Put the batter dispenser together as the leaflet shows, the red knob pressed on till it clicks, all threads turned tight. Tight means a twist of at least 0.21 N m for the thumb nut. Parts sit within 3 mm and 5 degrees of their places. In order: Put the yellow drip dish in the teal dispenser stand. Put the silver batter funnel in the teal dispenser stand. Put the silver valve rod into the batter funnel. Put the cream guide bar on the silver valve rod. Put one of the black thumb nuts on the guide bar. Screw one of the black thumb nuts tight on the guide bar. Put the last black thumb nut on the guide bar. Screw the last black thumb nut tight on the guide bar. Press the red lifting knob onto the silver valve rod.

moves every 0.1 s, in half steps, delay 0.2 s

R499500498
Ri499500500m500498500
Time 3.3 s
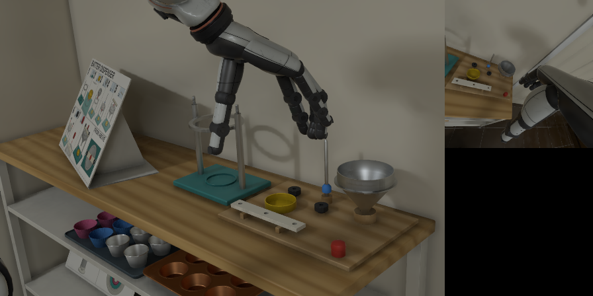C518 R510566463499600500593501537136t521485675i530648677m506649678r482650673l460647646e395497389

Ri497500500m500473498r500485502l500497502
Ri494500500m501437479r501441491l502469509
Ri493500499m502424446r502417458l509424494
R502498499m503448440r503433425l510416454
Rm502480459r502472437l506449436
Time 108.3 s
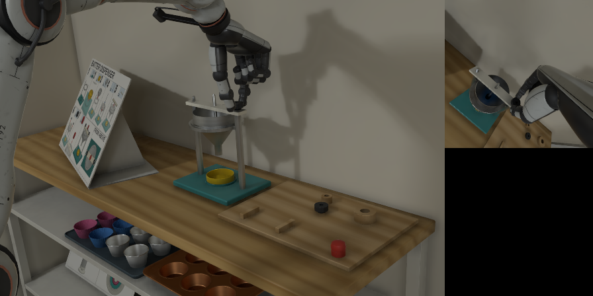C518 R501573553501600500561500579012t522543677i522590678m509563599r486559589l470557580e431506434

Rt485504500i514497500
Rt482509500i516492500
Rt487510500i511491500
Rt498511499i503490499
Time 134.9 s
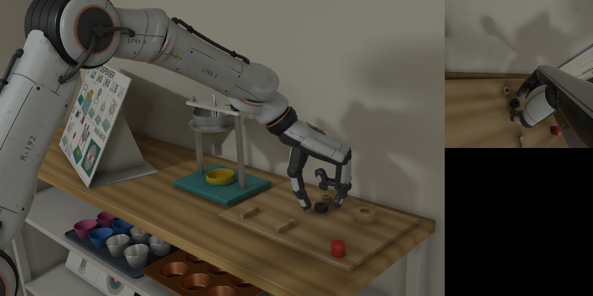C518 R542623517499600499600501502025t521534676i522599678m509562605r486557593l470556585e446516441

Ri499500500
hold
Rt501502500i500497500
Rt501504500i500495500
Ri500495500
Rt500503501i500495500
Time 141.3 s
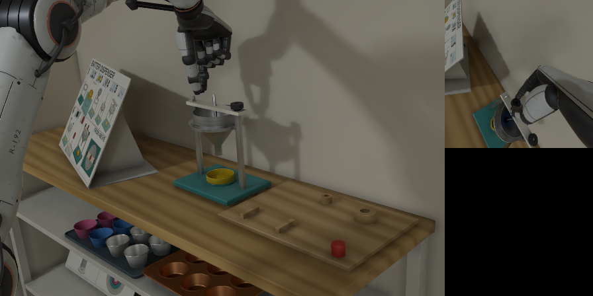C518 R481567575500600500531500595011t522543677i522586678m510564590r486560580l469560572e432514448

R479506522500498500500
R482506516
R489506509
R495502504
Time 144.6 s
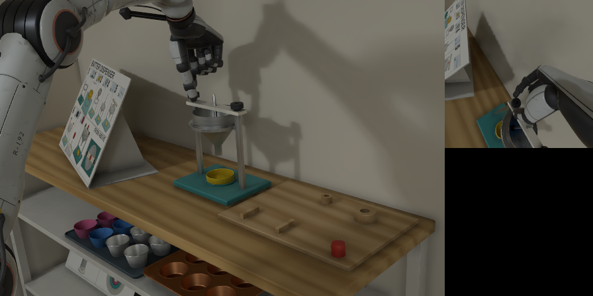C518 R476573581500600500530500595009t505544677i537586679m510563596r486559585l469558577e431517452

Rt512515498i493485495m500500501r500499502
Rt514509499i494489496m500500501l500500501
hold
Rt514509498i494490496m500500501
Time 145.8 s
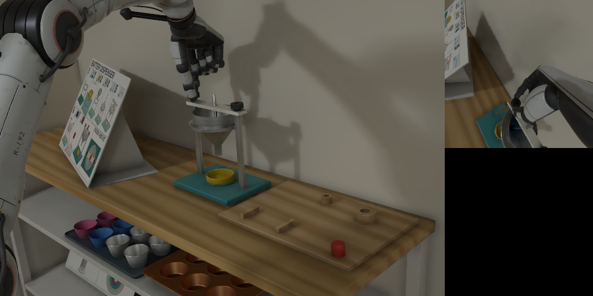C518 R476573581500600500530500595011t517543677i524587679m510563599r486558588l469558580e431517452

Rt501497499i499504499
Rt498498500i503502500
Rt490501500i510499500
Rt484505500i515495500
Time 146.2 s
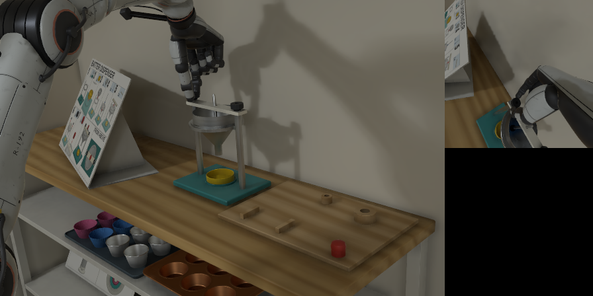C518 R476573581500600500530500595016t521540677i522591678m510563600r486558589l469558580e431517452

Rt484509500i514491500
Rt492509500i508491500
Rt502512499i499489498
Rt510514498i493486496
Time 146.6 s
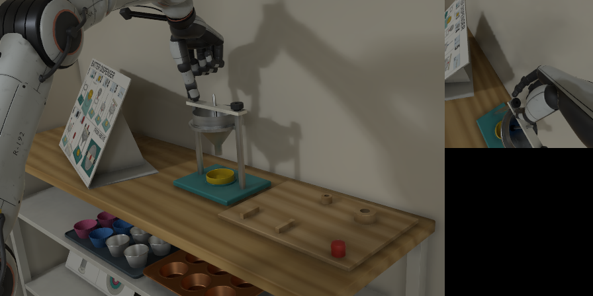C518 R476573581500600500530500595009t505544677i538586678m510563600r486558589l469558580e431517452

Rt512515498i492485495
Rt514510499i494489496
Rt514510499i494489496
Rt516511498i494489495
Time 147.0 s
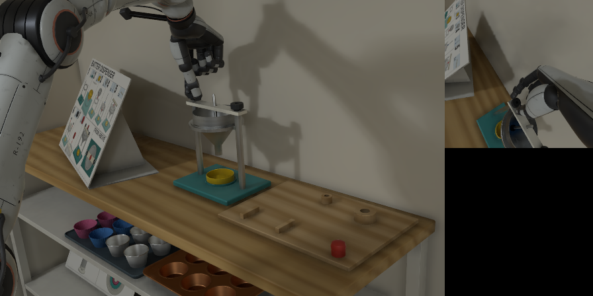C518 R476573581500600500530500595000t504550677i538580678m510563600r486558589l469558580e431517452

Rt515512497i493488495
Rt515513496i493487494
Rt514515495i493486494
Rt513516495i494485494
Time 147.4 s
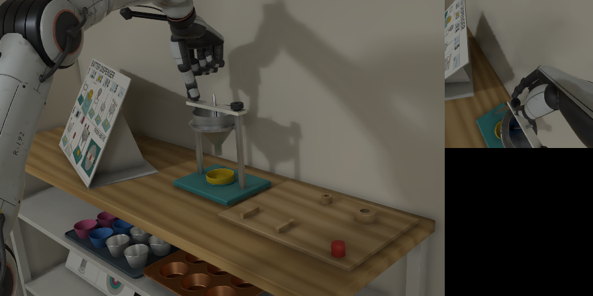C518 R476573581500600500530500595007t512546678i533585679m510563600r486558589l469558580e431517452

Ri496484495
Rt508517495i498484495
Rt501498499i498502500
Rt499495499i499504499
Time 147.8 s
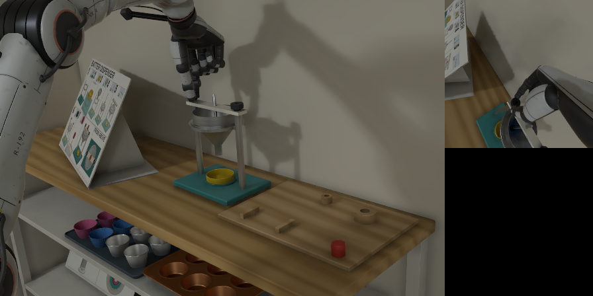C518 R476573581500600500530500595010t521544678i524587679m510563600r486558589l469558580e431517452

Rt498496500i502504500
Rt492499500i507502500
Rt485503500i513497500
Rt483508500i516493500
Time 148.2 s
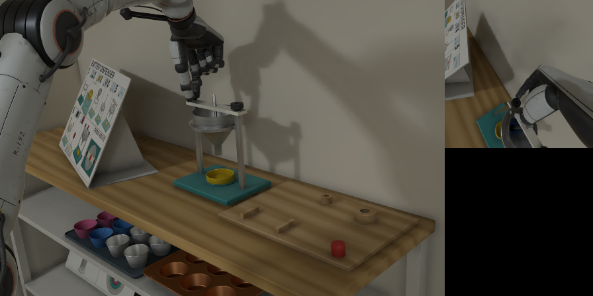C518 R476573581500600500530500595016t521539677i523591678m510563600r486558589l469558580e431517452

Rt488509500i511491500
Rt499511500i503490499
Rt508513499i495487497
Rt512515498i492485495
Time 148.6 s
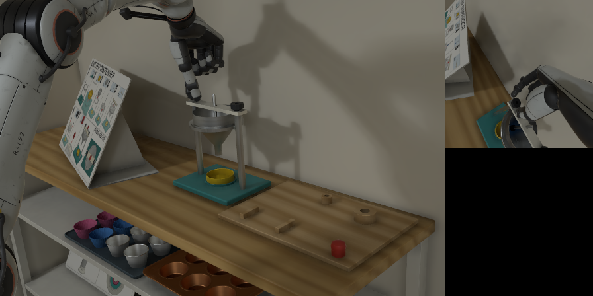C518 R476573581500600500530500595004t502547677i541583679m510563600r486558589l469558580e431517452

Rt514509499i494489496
Ri494490496
Rt514509498i494490496
Rt514511497i493489495
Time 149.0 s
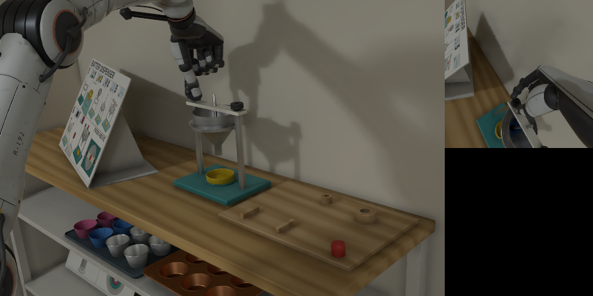C518 R476573581500600500530500595000t506550677i537580678m510563600r486558589l469558580e431517452

Rt515512496i493489495
Rt515513496i493488495
Rt515515495i494486494
Rt513516495i495485495
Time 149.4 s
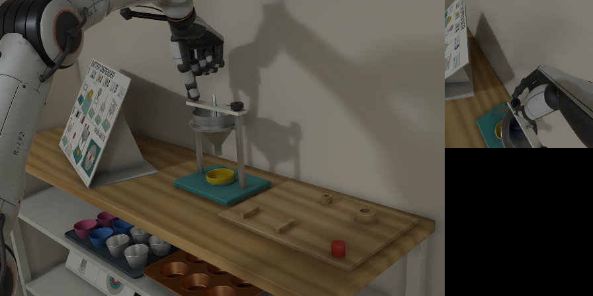C518 R476573581500600500530500595007t512546677i531585679m510563600r486558589l469558580e431517452

hold
Rt503500500i497501500
Rt502497499i499503499
Rt501497499i500504499
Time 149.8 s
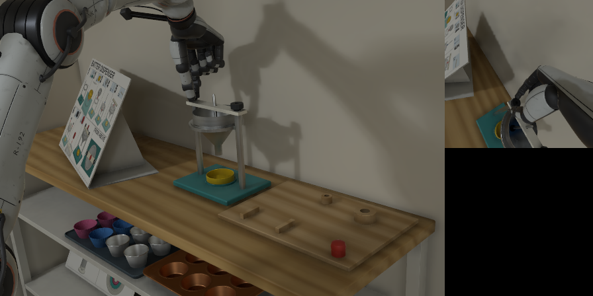C518 R476573581500600500530500595011t520543677i522588679m510563600r486558589l469558580e431517452

Rt496498500i505502500
Rt488501500i511499500
Rt483506500i515494500
Rt485509500i513491500
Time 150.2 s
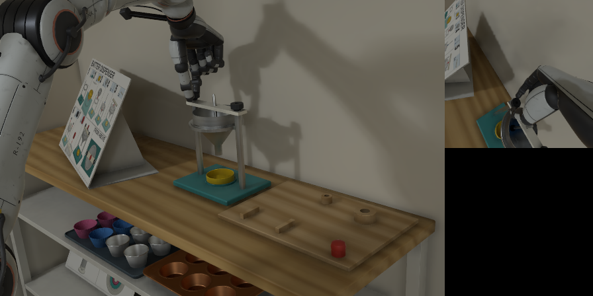C518 R476573581500600500530500595017t518539677i525591678m510563600r486558589l469558580e431517452

Rt494510500i506491500
Rt505512499i498488498
Rt511515498i493485496
Rt514510499i493488496
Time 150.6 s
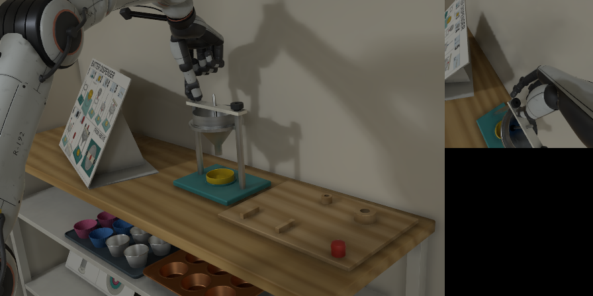C518 R476573581500600500530500595004t502548677i540583679m510563600r486558589l469558580e431517452

Rt514510499
Ri494489495
Rt515511498i494489495
Rt516511497i493488495
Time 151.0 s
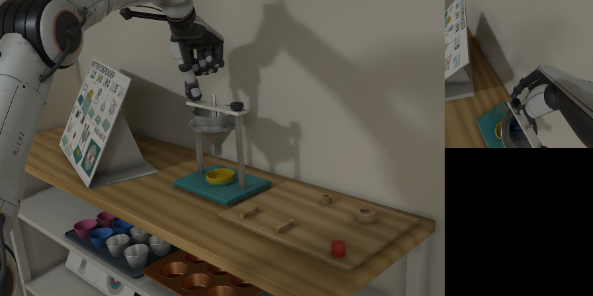C518 R476573581500600500530500595001t506549677i537581679m510563600r486558589l469558580e431517452

Rt516512496i492487494
Rt516514495i492486494
Rt514516495i494485494
Rt511517495i497484495
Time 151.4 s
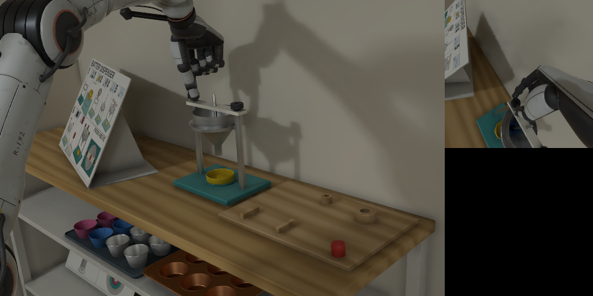C518 R476573581500600500530500595009t514544678i529586679m510563600r486558589l469558580e431517452

Rt502500500i497500500
Rt500498500i499502500
Rt499496499i499504499
R498498497t497497499i502503499
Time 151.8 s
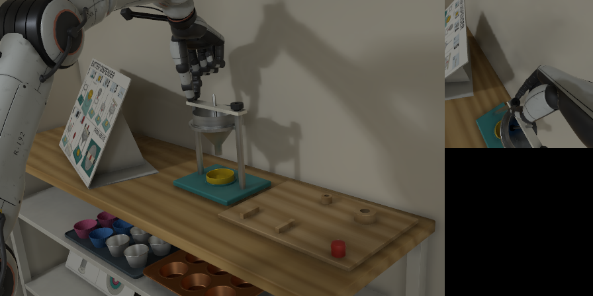C518 R476573581500600500530500595011t522543677i522588679m510563600r486558589l469558580e431517452

Rt491499500i508500500
Rt485504500i515496500
Rt484509500i516492500
Rt490510500i509491500
